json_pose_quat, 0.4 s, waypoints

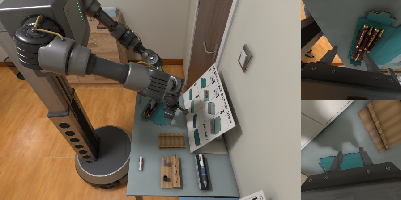R 523 -160 31, 0 0 -100, -49 -87 0, 50. L 385 -30 36, -18 -29 -94, 85 -53 0, 80. Camera 374 -772 923, 4 66 -75, 99 -10 -3
{"right": {"position": [0.523, -0.160, 0.031], "rotation": [0.001, 0.967, -0.253, 0.002], "gripper": 0.050}, "left": {"position": [0.385, -0.030, 0.036], "rotation": [0.083, 0.862, 0.477, -0.150], "gripper": 0.080}}

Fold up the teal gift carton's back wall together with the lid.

{"right": {"position": [0.518, -0.157, 0.011]}, "left": {"position": [0.385, -0.029, 0.020], "rotation": [0.083, 0.862, 0.477, -0.151]}}
